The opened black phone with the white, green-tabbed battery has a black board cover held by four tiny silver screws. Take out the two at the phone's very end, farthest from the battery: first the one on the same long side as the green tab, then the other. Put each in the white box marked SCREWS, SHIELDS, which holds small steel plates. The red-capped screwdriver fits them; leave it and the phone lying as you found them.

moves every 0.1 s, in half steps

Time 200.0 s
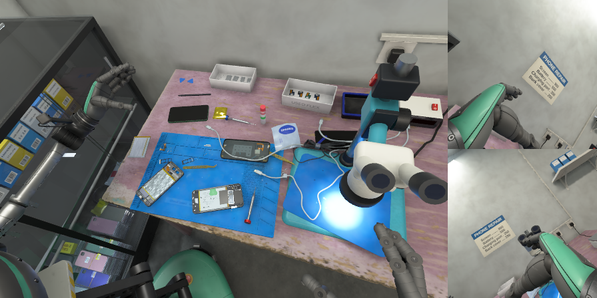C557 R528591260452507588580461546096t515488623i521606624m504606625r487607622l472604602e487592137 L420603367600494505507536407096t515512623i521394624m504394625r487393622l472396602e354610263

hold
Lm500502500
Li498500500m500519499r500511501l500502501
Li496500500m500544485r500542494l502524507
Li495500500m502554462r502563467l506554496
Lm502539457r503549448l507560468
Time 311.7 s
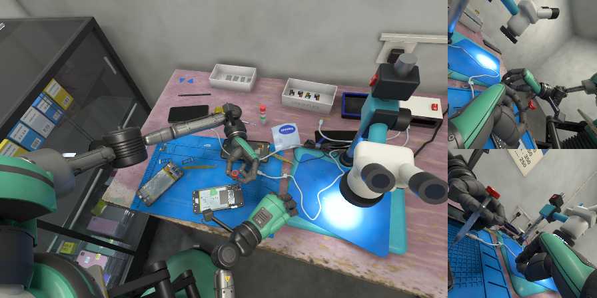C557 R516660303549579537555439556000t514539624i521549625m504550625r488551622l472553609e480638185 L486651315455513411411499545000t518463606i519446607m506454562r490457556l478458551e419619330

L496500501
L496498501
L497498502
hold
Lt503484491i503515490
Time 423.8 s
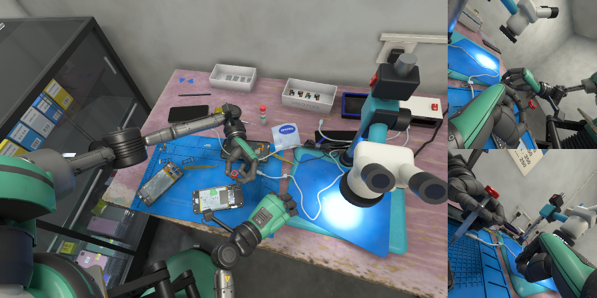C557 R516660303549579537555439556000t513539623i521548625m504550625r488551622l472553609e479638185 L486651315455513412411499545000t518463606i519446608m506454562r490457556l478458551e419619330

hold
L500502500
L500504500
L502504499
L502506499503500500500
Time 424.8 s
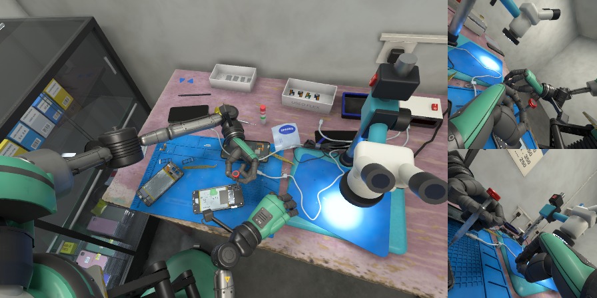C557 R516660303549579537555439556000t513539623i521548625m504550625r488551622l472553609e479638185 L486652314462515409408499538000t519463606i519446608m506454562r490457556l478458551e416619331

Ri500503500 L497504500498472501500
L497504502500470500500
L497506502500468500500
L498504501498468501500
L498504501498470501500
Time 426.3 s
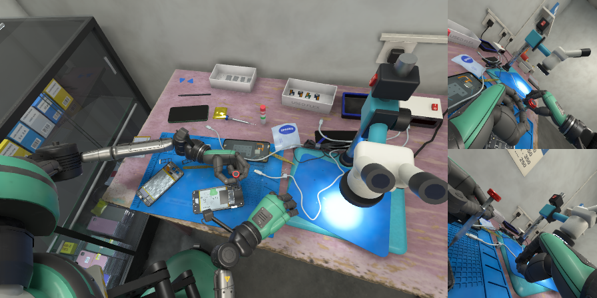C557 R516660303549579537555439556000t513539623i521548625m504550625r488551622l472553609e479638185 L489652315542515410410499457000t519463606i519447608m506454562r490457556l478458551e371622325

L497504500500470500500e464514459
L497504500499470498500
L497504500497468500500
L500504500498468501500
L500504500500470500500
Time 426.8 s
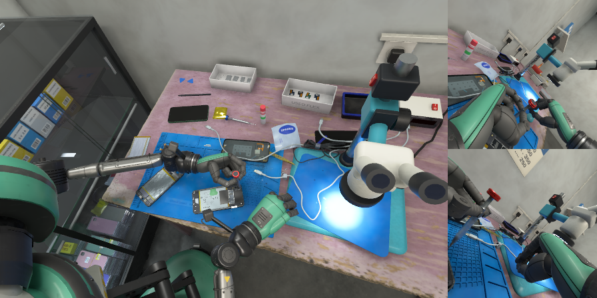C557 R516660303549579537555439556000t513539623i521548625m504550625r488551622l472553609e479638185 L489652315565514426425499434000t519463606i519447608m506454562r490457556l478458551e363625315

L497504500499470498500
L497504500499470498500
L499504498500470500500
L500504500500468500500
L498504501499468498500
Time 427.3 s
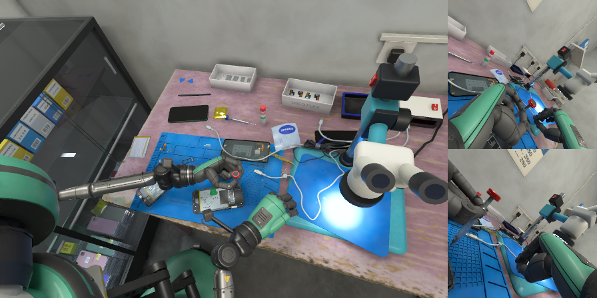C557 R516660303549579537555439556000t513539623i521548625m504550625r488551622l472553609e479638185 L490653316584514447446499416000t519463606i519447608m506454562r490457556l478458551e358629301

L498504501499470498500
L497504500498470501500
L498504501498470501500
L498504501500470500500
L500504500500474500500
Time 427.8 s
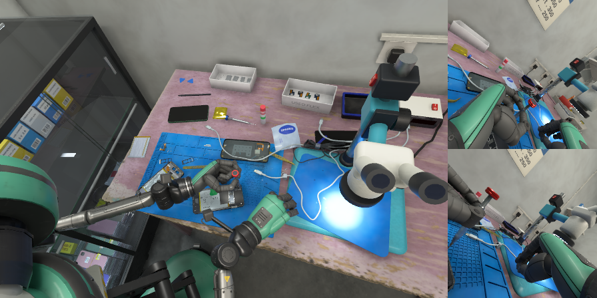C557 R516660303549579537555439556000t513539623i521548625m504550625r488551622l472553609e479638185 L490653317595514471471499404000t519463606i519446608m506454562r490457556l478458551e359634282

L500504500500480500500t500486493
L500504500500488500500
hold
Lt501485492
hold
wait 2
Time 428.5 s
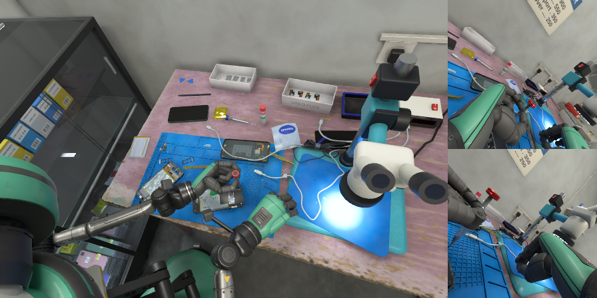C557 R516660303549579537555439556000t513539623i521548625m504550625r488551622l472553609e479638185 L490653317597514478478499403000t519463606i519447608m506454562r490457556l478458551e362635273

hold
hold
hold
hold
hold
Ri501502500
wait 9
L498502501
L498498501
L500494500
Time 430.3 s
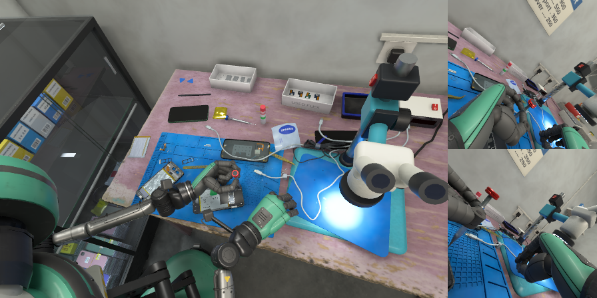C557 R516660303549579537555439556000t513539623i522548625m504550625r488551622l472553609e479638185 L490653317597514478478499402000t518463606i519447608m506454562r490457556l478458551e361635274

L500490500500502500500
Ri500502500 L500488500500508500500
L500490500500518500500
L500490500500528500500
L500492500500534500500
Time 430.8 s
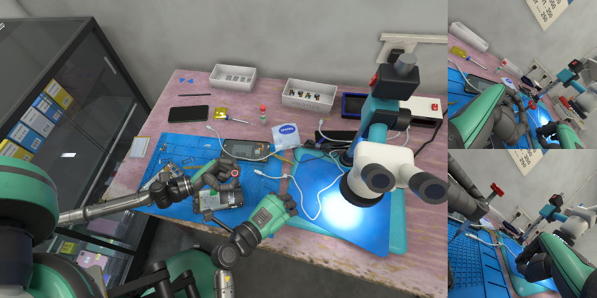C557 R516660303549579537555439556000t513539623i522548625m504550625r488551622l472553609e479638185 L490650317593514466466499406000t517463606i519447608m506454562r490457556l478458551e357632288

L500496500500536500500
L501498502500536500500
L501498502500536500500e506472579
L500500503500538500500
L498500501501538502500
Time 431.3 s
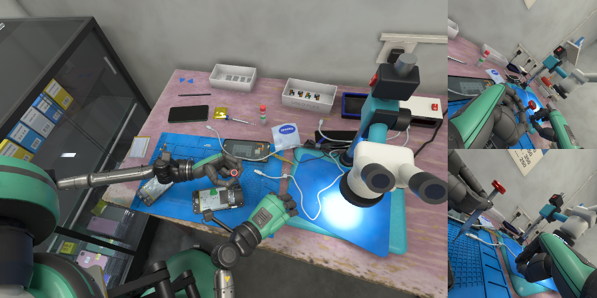C557 R516660303549579537555439556000t513539623i521548625m504550625r488551622l472553609e479638185 L489649316576513436436499423000t517463606i519447608m506454562r490457556l478458551e358625310

L500500500501536502500
L501500502500536500500e529490541
L501500502500536500500e535498532
L500500500501536502500
L500500500501538502500
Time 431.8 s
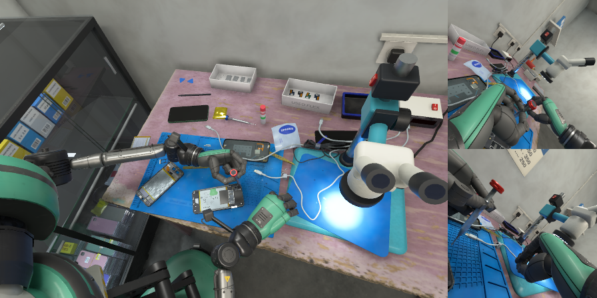C557 R516660303549579537555439556000t513539623i521548625m504550625r488551622l472553609e479638185 L488649315550513414414499449000t517463606i519447608m506454562r490457556l478458551e366622321

L501498502501538502500
L501500502501536502500
L500500500500536500500
L500500500500536500500
Ri500503500 L500498500501536502500
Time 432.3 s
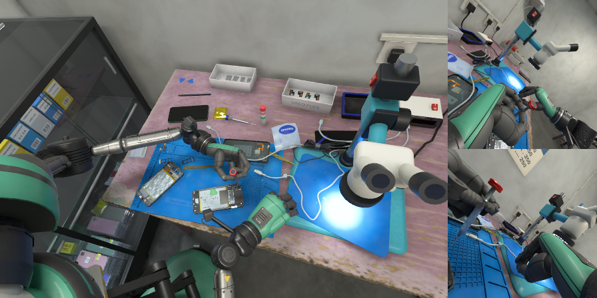C557 R516660303549579537555439556000t513539623i521548625m504550625r488551622l472553609e479638185 L487649315521513403402499479000t517463606i519447608m506454562r490457556l478458551e380622329

L500498500501536502500
L502500499501538502500
L502498499500538500500
L502498499500536500500
L502500499501536502500
